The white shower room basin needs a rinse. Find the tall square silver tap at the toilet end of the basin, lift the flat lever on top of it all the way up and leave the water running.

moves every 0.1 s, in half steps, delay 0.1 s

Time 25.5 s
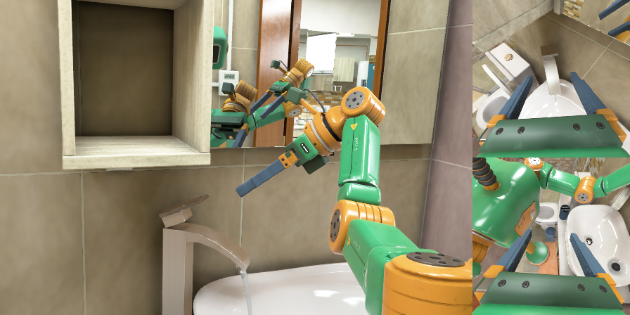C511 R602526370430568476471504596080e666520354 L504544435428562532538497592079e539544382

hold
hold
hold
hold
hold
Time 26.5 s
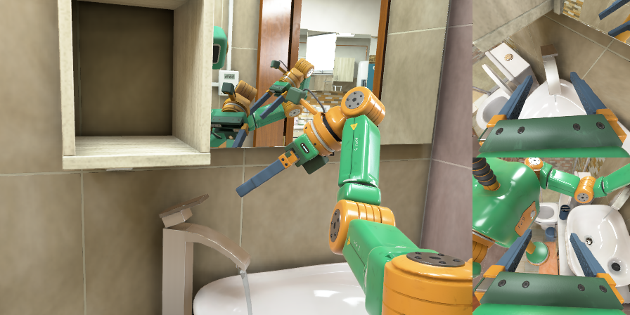C511 R602526370430568476471504596080e666520354 L504544435428562532538497592079e539544382

done
